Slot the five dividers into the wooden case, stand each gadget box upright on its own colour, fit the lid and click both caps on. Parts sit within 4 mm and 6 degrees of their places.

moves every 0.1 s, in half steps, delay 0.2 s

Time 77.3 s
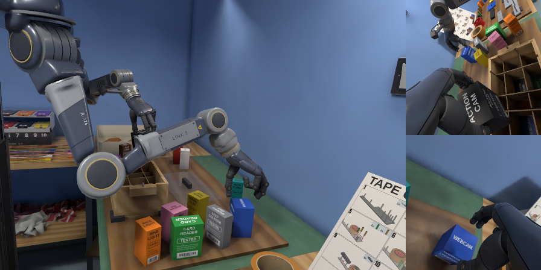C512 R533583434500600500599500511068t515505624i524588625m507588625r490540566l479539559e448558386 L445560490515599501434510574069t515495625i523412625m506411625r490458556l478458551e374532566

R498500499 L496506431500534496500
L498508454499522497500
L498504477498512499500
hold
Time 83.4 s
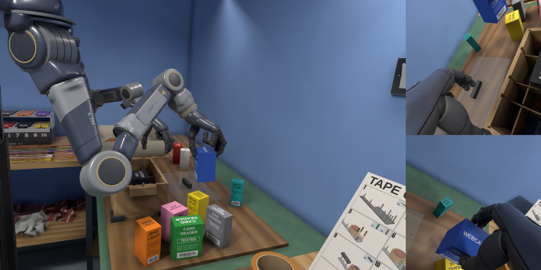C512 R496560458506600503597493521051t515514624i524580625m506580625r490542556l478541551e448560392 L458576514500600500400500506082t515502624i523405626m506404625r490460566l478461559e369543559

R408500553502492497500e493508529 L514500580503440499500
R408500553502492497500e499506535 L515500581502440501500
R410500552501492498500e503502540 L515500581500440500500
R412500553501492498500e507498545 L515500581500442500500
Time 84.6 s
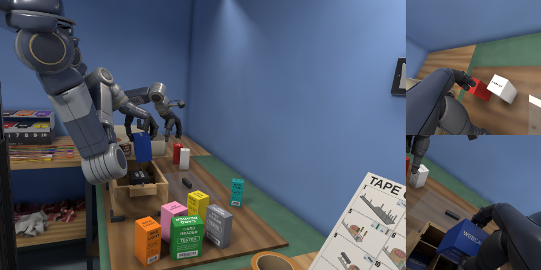C512 R440561492512599509592485536051t515514624i524580625m506580625r490542556l478541551e434564422 L468577567500600500472500404082t515502624i523405626m506404625r490460566l478461559e383546554

R478506512 L515508573500444500500
R493500503502498501500 L513518565502450501500
L507528545503466499500
L502532523501482498500
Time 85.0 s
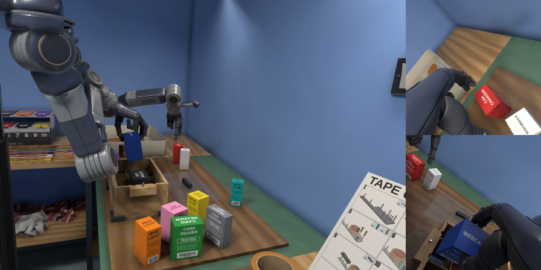C512 R436563495512599510592485537051t515514624i524580625m506580625r490542556l478541551e431565425 L471580583500600500512500401082t515502624i523405626m506404625r490460566l478461559e396542554

R496498495 L498522506
hold
L499498497502500501500
hold
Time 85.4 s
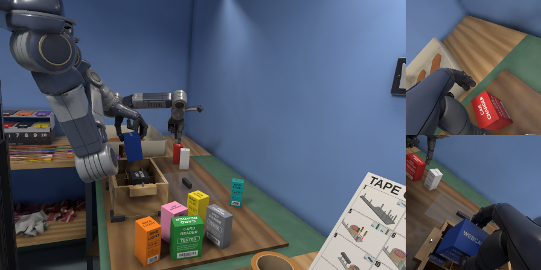C512 R435562494512599510592485537051t515514624i524580625m506580625r490542556l478541551e431565424 L471584585500600499517499401082t515502624i523405626m506404625r490460566l478461559e397542553

hold
hold
hold
hold
L499496494
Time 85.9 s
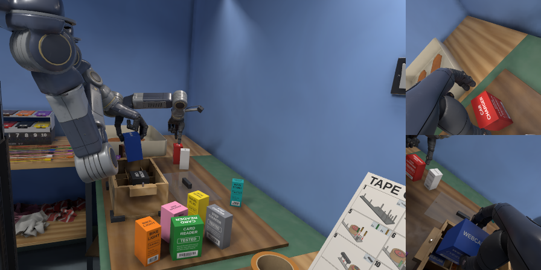C512 R435562494512599510592485537051t515514624i524580625m506580625r490542556l478541551e431565424 L471584585500600500517500401082t515502624i523405626m506404625r490460566l478461559e398542553

L500496496
hold
hold
hold
R500506496498500499500 L497518498t500499500m500501500e497502501
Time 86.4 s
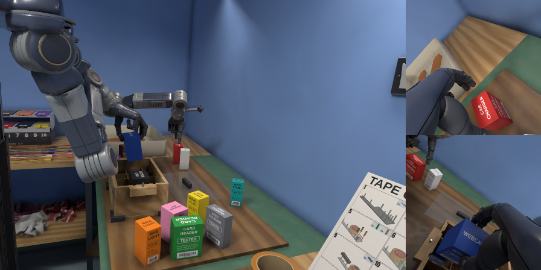C512 R435562494512599510592485537051t515514624i524580625m506580625r490542556l478541551e431565424 L472584585500600500517500401082t515502624i523405626m506404625r490460566l478461559e398542553

R500516496497498498500 L497536501501500498500t500494500i500502500m500503500r500500499l500500499e495506497
R499526497 L497540501t500497500m500504500r500500501l501500500
R498532499 L499534497t500497500m500502500r500500501
R499532502 L498520496t500493500i500504500m500504500r500500499l500500499
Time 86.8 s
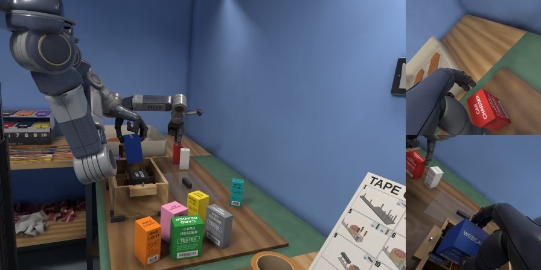C512 R436566494513599508591485539051t515514624i524580625m506580625r490542556l478541551e430566422 L471590585500600500517500401076t515498624i523406626m506407625r490460566l479461559e397543552

R498530506 Lt500499500i501500500m500501500r500500499l500499500
R497524505 Lt500502500i500501500r499500500l500500501
R497518501 Lr500500501l500500501
R496512495
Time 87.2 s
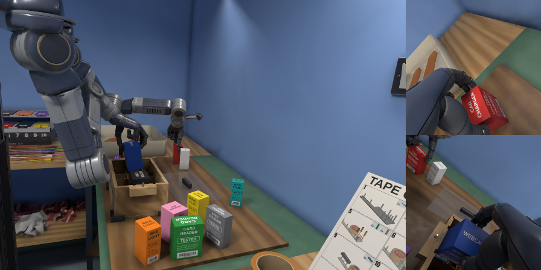C512 R436573496513599508591485538051t515514624i524580625m506580625r490542556l478541551e427567418 L471593585500600500517500401072t515496625i524408626m506409625r490460565l479461559e397544551

R496506495500500500500
R501508498497500505500
R508514503494500510500
R511524505490500512500 L499498497
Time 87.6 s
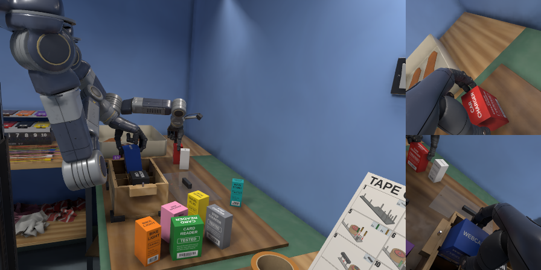C512 R435576496511599507591487539051t515514624i524580625m506580625r490542556l478541551e426567417 L471593585500600500517500401073t515497625i524408626m506409625r490460566l478461560e397544551

R511534505490500512500
R510544504492500509500
R506550502496500507500
R501544498498500503500
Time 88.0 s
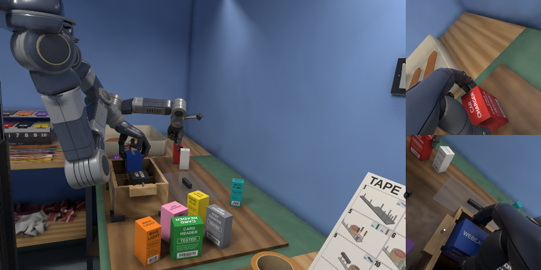C512 R438584497502600499592498539051t515514624i524580625m506580625r490542556l478541551e427567417 L471593585500600500517500401073t515497625i523409626m506409625r490460566l478461560e397544551

R499532497
R499516497
hold
Rt502512499i499494500m500495499r500501499
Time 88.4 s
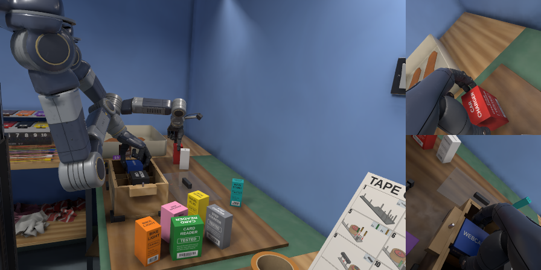C512 R438591497501600498592500539051t515514624i524580625m506580625r490542556l478541551e425568414 L471593585500600500517500401073t515497625i523409626m506409625r490460566l478461560e397544551

hold
Rt501509499i499495500m500496499 Lt500496500i500503500m500504500
Rt500503500i500498500m500499500r500499500 Li500504500m500505500
Rt499499500i501500500m500501500 Lt500496500i500504500m500505500
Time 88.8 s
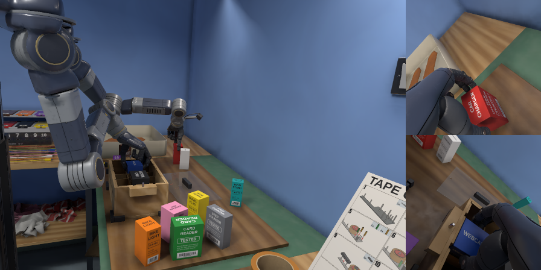C512 R438591497501600498592500539051t516514625i523580626m506580625r490543556l478542551e425568414 L471593585500600500517500401072t515497625i523409626m506410625r490460566l478461560e397544551

Rt499498500i501502500m500502500 Lt500496500i500504500m500505500
Rt499497500i500503500m500503500 Lt500496500i500504500m500505500
Rt500496500i500504500m500504500 Lt500496500i500504500m500505500
Rt500489500i500511500m500511500r500498503l501498502 Lt500501500i500505500m500500501
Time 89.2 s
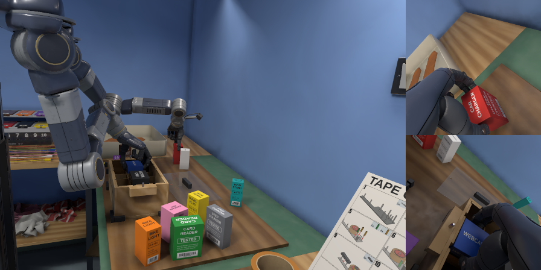C512 R438591497501600498592500539057t515511625i524583626m506583625r490542556l478542551e425568414 L471593585500600500517500401060t515492624i523415626m506417625r490460566l478461560e397544551

Rt500486500i500514500m500514500r500499506l500498505 Li500505500m500499500
Rr500499505l500499504 Lt500499500i501500500m500501500
Rl500499503 Lt500492500i500501500m500503499r500500499l501500499
Rr500500502l500501503 Lt500488499i500503499m500505499r500500497l501500497
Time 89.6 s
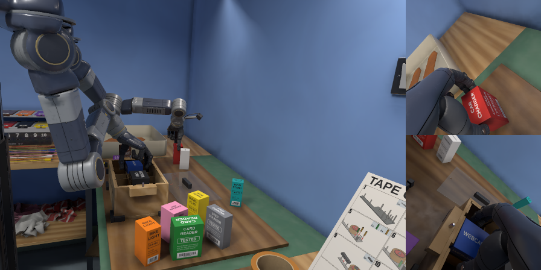C512 R438591497501600498592500539084t515497625i524597626m506594626r490540561l478540555e425568414 L471593585500600500517500401060t515493624i524418626m506417625r490460566l478461560e397544551

Rm500505500r500500502l500500503 Lt501487499i499505499m500506499
R501494498m500505499r500500502 L499494497i499505500r500500497l501500497
R501474498m500506499r500500502 L499470497t501488499i499507500m500508499r500500497
R502450497r500500502l501500501 L501442498r500500497l500500498
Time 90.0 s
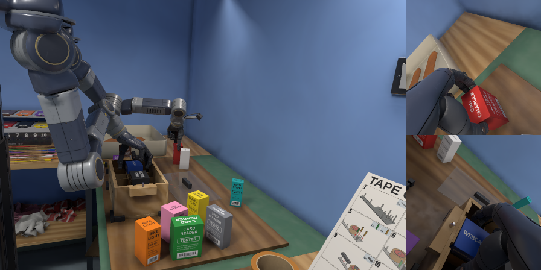C512 R438591497501600498592500539085t515496625i524597626m506595626r490540563l478539558e425568415 L471593585500600500517500401057t515490624i524417625m506418625r490460563l479461557e397544551

R511434483m500505499r500500502l501500501 L498416499r500500497l500500498
R519434462m500499500 L498400496e510464525
R535452437500502500500m500497501 L494394487500508500500r500499497l500499498
R545476417 L488400474500520500500
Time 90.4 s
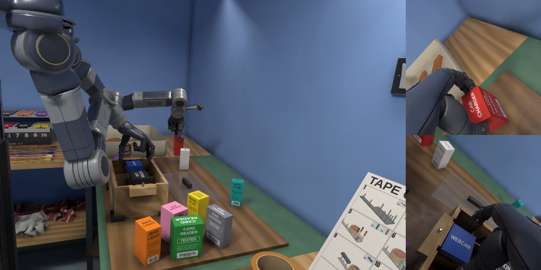C512 R440578493501600499592500539088t515496625i524597626m506600625r490540566l479539559e428567417 L471576585501600500517500401057t516490624i523418625m506419625r490460560l479461554e398539555

R549492411500502500500 L478420456498536499500
R551498412500502500500 L470444439498552499500r499499499l500499499e454504516
R550502413500502500500 L466472434500558500500e444514510
R550502413 L467490432499560502500e442522501
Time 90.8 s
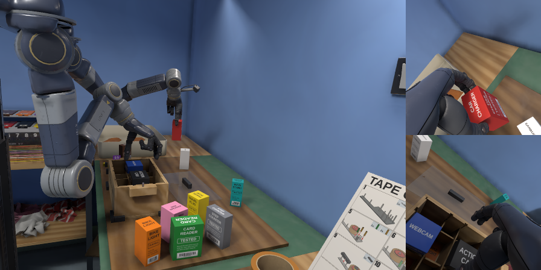C512 R453575472500600499593500538086t515496625i524597626m506597626r490540566l479539559e416570403 L466557574501600500485500401057t516490624i523418625m506419625r490459557l478459552e392537559

R551502412501502498500 L468498430497560501500t500487499r500499499l500499499e443524497
R551502412 L468500430498560499500e442522494
R551500412500502500500 L468500430498560499500e442520491
R551500412 L469500433497560501500e447516490
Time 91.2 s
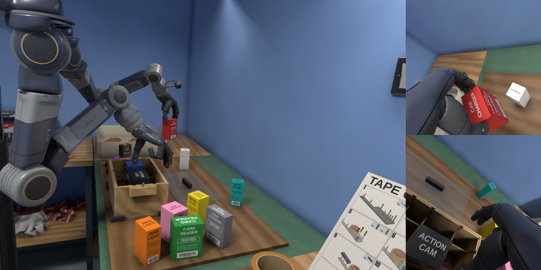C512 R463576455500600500593500536086t515496625i524597626m506597626r490540566l479539559e398569396 L460557561501600499447499415057t516490624i523418625m506419625r490458556l478458551e378542559

R551502412498502499500 L469500433499560502500e450514490
R553502413499504497500 L467498432499560502500e453512489
R553500413 L468498430497560501500e455510488
R551500412 L468500430497560501500e460506492
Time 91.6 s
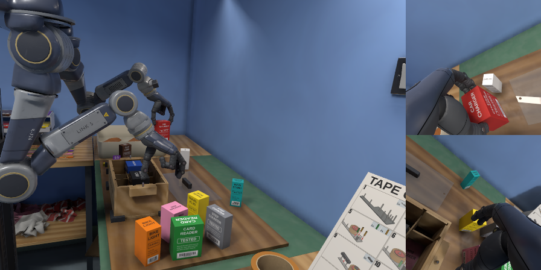C512 R475576436500600499594500535086t515496625i524597626m506597626r490540566l479539559e393568400 L453557546499600498414498449057t515490624i523418625m506419625r490458556l478458551e367545557

R551502412500502500500 L467500432499560502500e467504493
R550504413 L467500432499560502500e473502495
R548510417500502500500 L469498433497558501500e478498498
R543520425 L467500432499558502500e486496500
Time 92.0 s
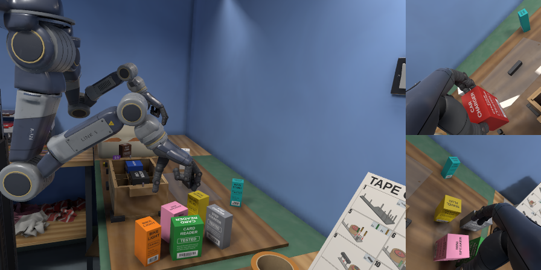C512 R487577417500600500594500533086t515496625i524597626m506597626r490540566l479539559e401570404 L446558531498600498400497493057t515490624i523418625m506419625r490458556l478458551e359546555

R528530449 L467500432500560500500e492494505
R514534474 L467500432499560502500
R504522490 L467498432499560502500
L467500432499560502500
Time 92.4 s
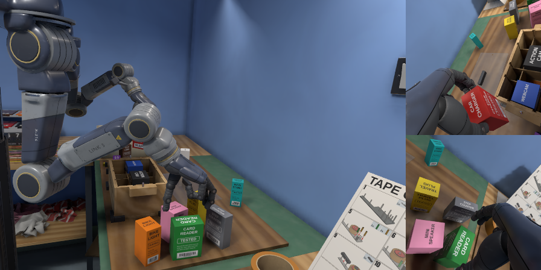C512 R494583405500600500594500533086t515496625i524597626m506597626r490540566l479539559e405570405 L439558516496600499408497538057t515490624i523418625m506419625r490458556l478458551e357545556

R498500499 L467500432499560502500
L467500432499560502500
L469504433499558502500
L472508440499552502500
